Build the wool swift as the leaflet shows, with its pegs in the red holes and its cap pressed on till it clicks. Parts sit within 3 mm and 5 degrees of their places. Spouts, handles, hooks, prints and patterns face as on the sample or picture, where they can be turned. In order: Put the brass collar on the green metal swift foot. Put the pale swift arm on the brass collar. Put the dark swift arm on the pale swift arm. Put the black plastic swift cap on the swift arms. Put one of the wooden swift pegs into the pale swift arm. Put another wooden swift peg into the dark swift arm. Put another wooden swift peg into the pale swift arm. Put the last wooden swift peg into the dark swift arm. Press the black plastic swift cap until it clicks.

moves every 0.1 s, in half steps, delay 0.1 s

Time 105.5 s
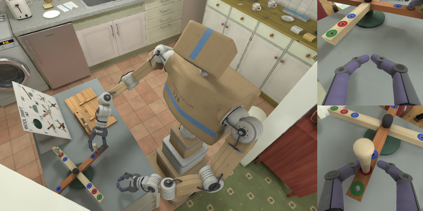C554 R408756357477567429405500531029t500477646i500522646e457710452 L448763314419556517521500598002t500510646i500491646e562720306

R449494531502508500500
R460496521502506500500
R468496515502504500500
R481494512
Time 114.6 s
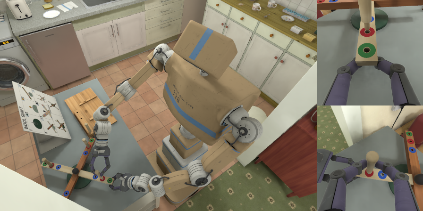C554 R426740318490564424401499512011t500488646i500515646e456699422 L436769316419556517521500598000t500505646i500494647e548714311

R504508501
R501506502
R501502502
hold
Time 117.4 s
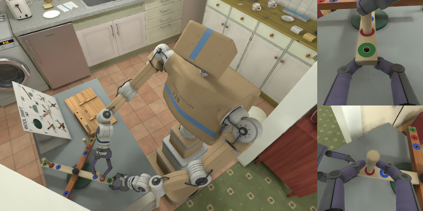C554 R426747318489564424401497512020t500482646i500519646e458702422 L436769316419556517521500598000t500504645i500495646e548714311

R500504484499500496500t500504500i500496500 L525502498t500496497i500509495
R501518480499500496500t500504500 L536500494t500504500i500498499e531512483
R502528482t500504500 L546494490t500505500i500496500
R502534492t500504500i500496500 L541482491
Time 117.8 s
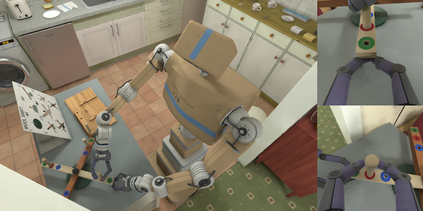C554 R426748315491564424401500512019t500482646i500518646e458699418 L440770315419556517521500598000t500506646i500494646e552717309

R503532505t500504500i500496500 L530474495
R504520517500502500500t500501500i500499500 L521470499
R503506530t500506497i500490496 L512470501
R505498540502504500500t500501500i500498500 L506480501
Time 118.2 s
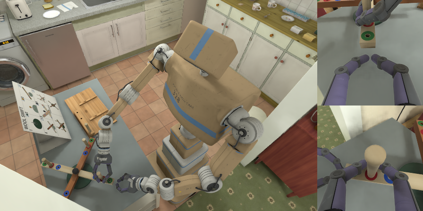C554 R426756314491564424401500512009t500487646i500513646e460699415 L447765313419556517521500598003t500510646i500491646e561720306

R504496550502506500500t500507498i500490496
R501496570500508500500t500512495i500482492e490534574
R493496589500510500500t500516492i500478488
R480498598502512499500t500506496i500489494
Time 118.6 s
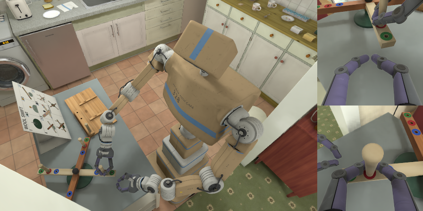C554 R426756325487565425401500516000t500493644i500505643e459707428 L448763313419556517521500598003t500510646i500491646e561720306

R466498597502512499500t500493501i500506501
R453498592502512499500t500484502i500517503
R444498585502512499500t500485503i500518504
R437496571502512500500
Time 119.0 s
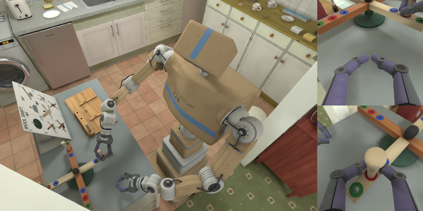C554 R421756343482566427403500524000t500490644i500506643e458711446 L448763313419556517521500598003t500510646i500491646e561720306

R436498561502510500500 L504496501
R439496547502508500500t500499500
R448496537502508500500e478476505
R454496528e480478499
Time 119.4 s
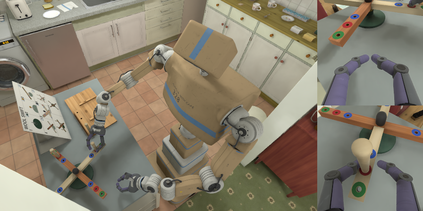C554 R407756358476567430405500532029t500477646i500522647e455708453 L448763313419556517521500598003t500510646i500491646e561720306

R465496518500504500500
R472496512500504498500
R481494512502504500500
R496486516
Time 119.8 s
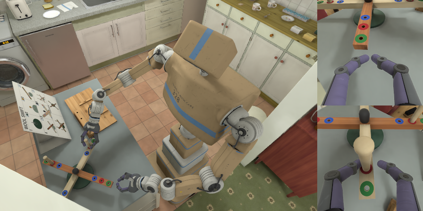C554 R396756364474568431407501536029t500477646i500522647e452705453 L448763313419556517521500598003t500510646i500491646e561720306

R511476521500502500500
R527468531498502500500
R539466544498504501500
R547470563496504501500
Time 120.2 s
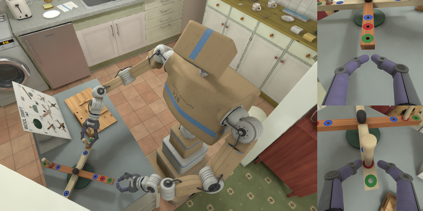C554 R397752368472568432407500538029t500477646i500522647e453705458 L448763313419556517521500598003t500510646i500491646e562720306

R551478578496506501500
R538488589496506501500
R519496591496504501500e530482588
R495502587496504501500e521474573
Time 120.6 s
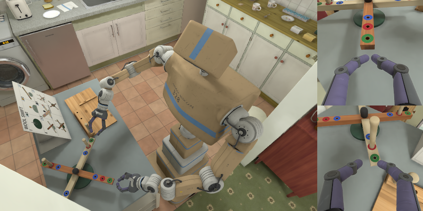C554 R406748384468566431409500542029t500477646i500522647e460707477 L448763313419556517521500598003t500510646i500491646e561720306

R475506576498504501500
R458510564
R449510549500502500500
R455510524500502500500
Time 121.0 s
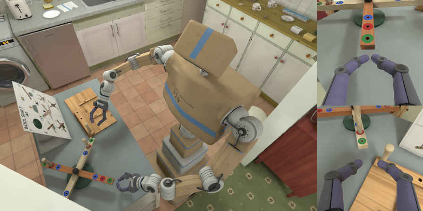C554 R401749401466564431410500544029t500477646i500522647e463702489 L448763313419556517521500598003t500510646i500491646e561720306

R468508507
R486504499
hold
hold
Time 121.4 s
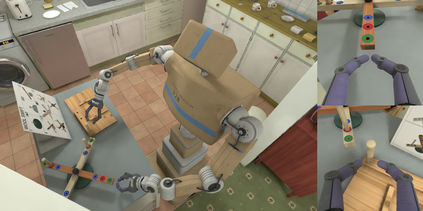C554 R393752404466564431410501545029t500477646i500522647e461701487 L448763313419556517521500598003t500510646i500491646e561720306

hold
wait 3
R503498497 L502498499
hold
hold
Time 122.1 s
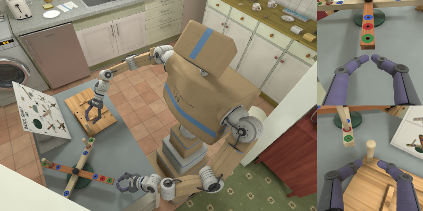C554 R394752404466564431411500545029t500477646i500522647e461701486 L448763313419556517521500598003t500510646i500491646e561720306

R504496501 L502496500
hold
R499498494
R494502484
R491506477502502500500
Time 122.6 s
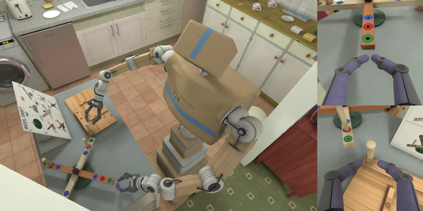C554 R393752403466564431411500545029t500477646i500522647e460702486 L448763313419556517521500598003t500510646i500491646e561719306

R490508473
R490510475
R491508477
R496504485
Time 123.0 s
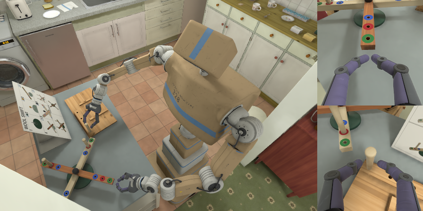C554 R390755398465564432411500545029t500477646i500522647e458703480 L448763313419556517521500598003t500510646i500491646e561720306

hold
hold
Rt500505500i500495500
hold
Rt500505500i500495500
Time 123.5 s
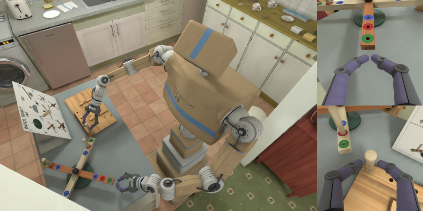C554 R390756396465564432411500545028t500478646i500522647e457704478 L448763313419556517521500598003t500510646i500491646e561720306

R502496499t500505500i500495500
Rt500505500i500495500
Rt500505500i500495500
Rt500501499i500498499
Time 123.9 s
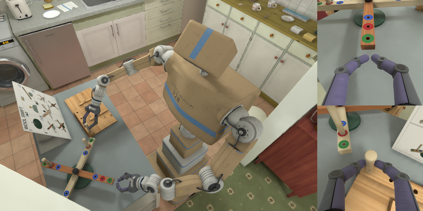C554 R389756396465564432411500546015t500484646i500516647e457704478 L448763313419556517521500598003t500510646i500491646e561720306

Rt500511495i500483492
Rt500521489i500468482
Rt500528484i500460474
R504494501i500462475 L502500500t500496500i500505500
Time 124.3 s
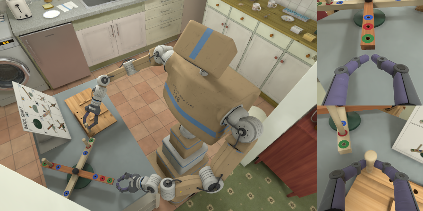C554 R389756396465564432411500546011t500486646i500514646e457704478 L448763313419556517521500598003t500510646i500491646e561720306

R504478501 L499512504
R504462501 L494524509t500496500i500505500
R507450496500498502500 L485528513t500497499i500505498
R513446489500494500500 L474522512t500494498i500509496
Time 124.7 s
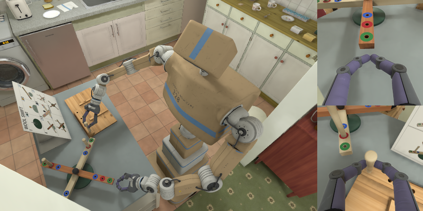C554 R390752396465564432411500546010t500487645i500513646e457703479 L447766314419556518521500598000t500507646i500493647e560720307

R527444474500490500500 L465512510t500496498i500506497
R541448457500488500500 L463504509
R554454439500486500500 L469494507t500497499
R561458426500486500500 L482486506
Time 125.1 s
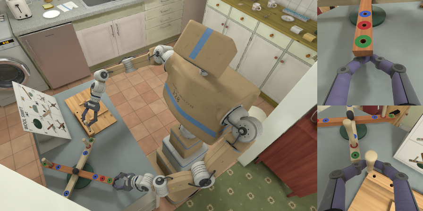C554 R394742391469564430408500540009t500487645i500513646e455700478 L439770317419556518521500598000t500507646i500494647e551716310

R563466419500486500500 L494488501
R560474416500486500500 L500492500i500505498
R554480414500486500500
R553482410500486500500e485500433
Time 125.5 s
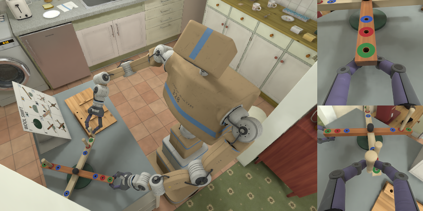C554 R407735374476564427405499531009t500487645i500513646e453702469 L436769317419556517521500598000t500507646i500494647e548714311

R549488409498488500500 Lt500498499
R548490405498488500500
R542496405500490500500
R538500404500490500500 Lt500498498
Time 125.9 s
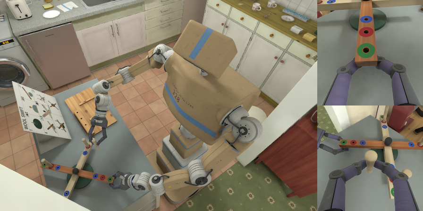C554 R417733354483564425402500522009t500487645i500513646e451703454 L436769317419556517521500598000t500507646i500494647e548714311

R534506401500492500500
R530508402500492500500 Li500504498
R524512409500494500500
R519516422500496502500
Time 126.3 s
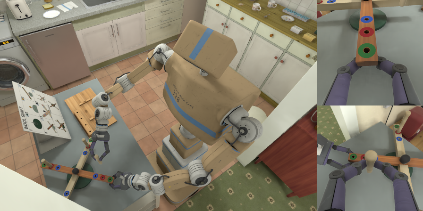C554 R423734336488564424401500516009t500487645i500513646e452701436 L436769317419556517521500598000t500508645i500494647e548715311

R512520443500496502500
R506518466
R503510486
R500500498 Lt500493497i500511495
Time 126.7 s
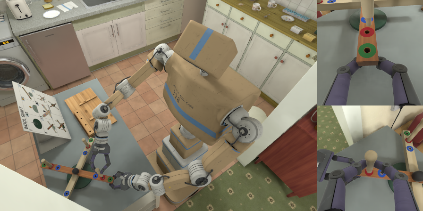C554 R426739320491565424401500512009t500487645i500513646e454698424 L437769317419556517521500598000t500508645i500494646e548715311

R501498502 Lt500482491i500526485
Lt500473483i500537472
Lt500473483i500538471
Lt500473483
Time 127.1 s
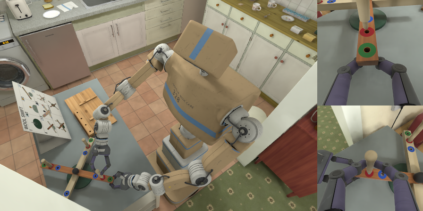C554 R426740319491564424401500512009t500487645i500513646e455699423 L437769317419556517521500598000t500505645i500496646e548715311

hold
R503496505 L503496503
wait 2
Lt500477485i500535474
hold
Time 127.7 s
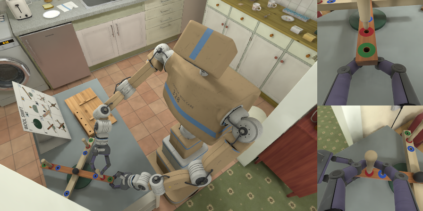C554 R426740319491564424401500512009t500487645i500513646e455699424 L437769317419556517521500598000t500505644i500495646e548715311

R502500500 Lt500475483i500538471
R502506500 Lt500474484
R504512501
R503512503
R503508503
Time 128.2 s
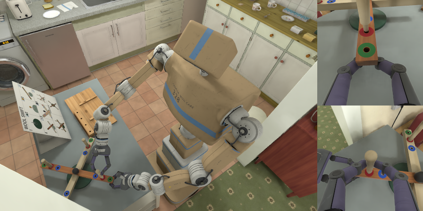C554 R426741319491564424401500512009t500487645i500513646e455699424 L437769317419556517521500598000t500505644i500495646e548715311

hold
Lt500479488i500532479
Lt500484492i500525486
Lt500488495i500519490
R502502500 L502494500t500488494
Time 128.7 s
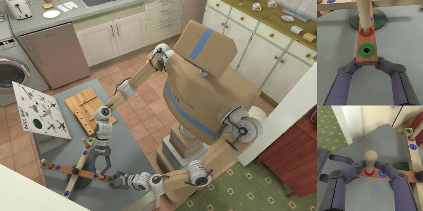C554 R426743319491564424401500512009t500487645i500513646e455700424 L437769317419556517521500598000t500505645i500495646e548715311

R502508500 L502492500
R504514501 L502490500
R503518503
R503520503 Lt500484491i500524486
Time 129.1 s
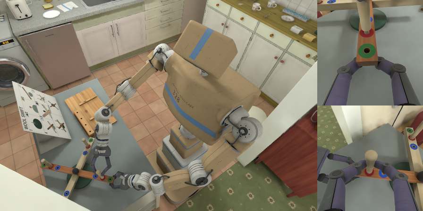C554 R426744319491564424401500512009t500487645i500513645e456700423 L437769317419556517521500598000t500506645i500495646e548715311

R503520503 L503490503t500482490i500527483
R503516503 Lt500479488i500531480
R503514505 Lt500477486i500534476
Lt500475483i500537472
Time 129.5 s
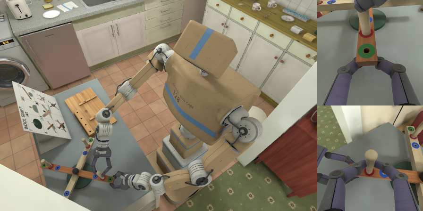C554 R426746319491564423401500512009t500487645i500513645e457701423 L437768317419556517521500598000t500505645i500495646e548715311

R503514505502500500500 Lt500474483i500539471
L502490500
hold
R502508507 L501492502500500500500
R504500509 L502498507
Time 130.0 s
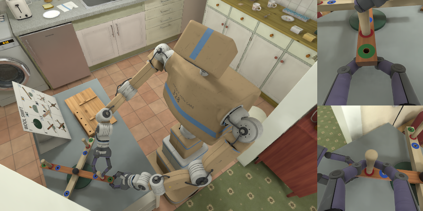C554 R426746319490563423401499512009t500487645i500513645e457701423 L437768317419556517521500598000t500505645i500495646e548715311

R504496509t500514494i500479490 L504500507
Rt500500499i500499500
Rt500498500i500502500
Rt500496500i500503500
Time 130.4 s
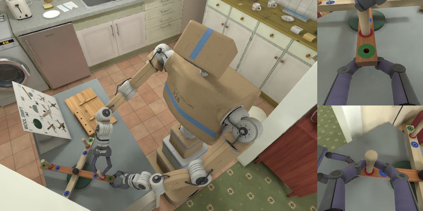C554 R426746320490564424401499512012t500485645i500514646e456701424 L437769318419555518521500598000t500505645i500495646e548715312

Ri500503500
hold
Rt500499500i500502500 Lt500476485i500536474
Rt500498500i500502500 Lt500482490i500529482
R504488509t500494501i500506501e492494506 L511500498t500484491i500526484
R505478522e487498519 L524504495t500492496i500515492
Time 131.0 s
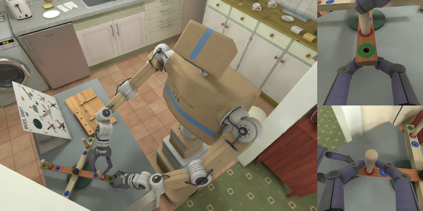C554 R426746320490564424401499512020t500482645i500518646e456701424 L437769318419556518521500598000t500505645i500495646e548715312

R507470532500502500500 L538502495t500501500i500501499
R505466538i500502500 L549494493t500505501i500496500
R494468540498506500500t500499500 L547480493
R479472544498514500500 L537466492
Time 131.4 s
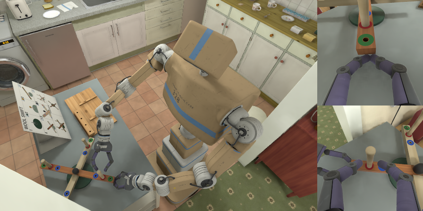C554 R427741326490564424401499513030t500476646i500523647e454702431 L443769317419556517521500598000t500508646i500493646e556719310

R460474548498520500500 L526460496
R440474553496526499500 L523466497
R427474556496532501500 L531466499500500498500e524500479
R420476557498534501500 L547454503499500496500
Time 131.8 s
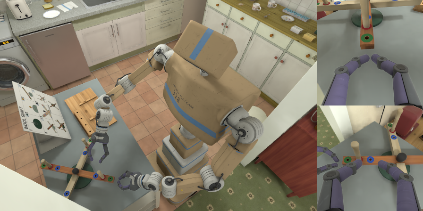C554 R418736336479563425404500527031t500476646i500524647e453704439 L450762315419556517521500598003t500510646i500491646e563721307

R418476556498534501500e488488526 L558442508499500494500
R415476555498534501500e487484521 L558432514498498491500
R418478550500532502500 L551440519498496489500
R423480547500528502500 L537452515498496489500
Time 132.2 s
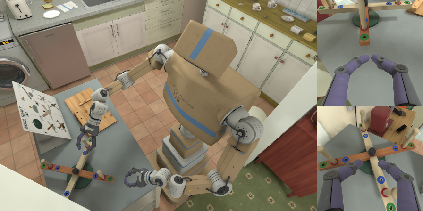C554 R402732347463561430412500547031t500476646i500524647e451702446 L459753316421559517520500598003t500510646i500491646e571722303

R437482538500522502500 L521470507
R454484528500518502500 L509484504
R475488517 L503496503500500498500
R494492509500504500500
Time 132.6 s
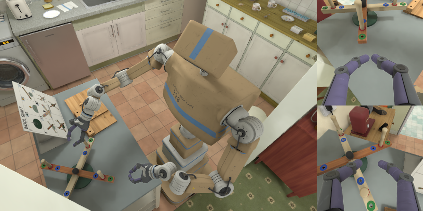C554 R386728356450561438422500563031t500476646i500524647e449700447 L466745319424563514518500598003t500510646i500491646e571721302

R501496502
hold
hold
hold
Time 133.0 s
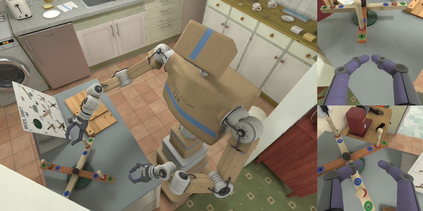C554 R383728358448561440424500565031t500476646i500524647e449700447 L466745319424564514518500598003t500510646i500491646e571721302

hold
R504496499
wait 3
B499500504
B495501518
